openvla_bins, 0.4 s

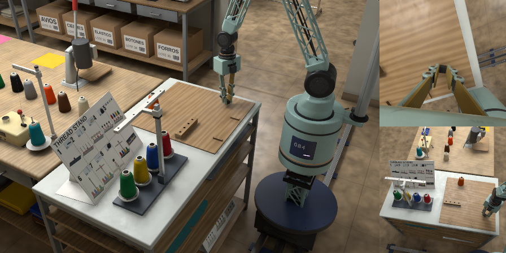R 201 -150 2108, 5 85 52, 85 -31 43, 23. Camera 1155, 0 -81 -58

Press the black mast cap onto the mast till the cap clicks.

106 113 68 128 121 122 0
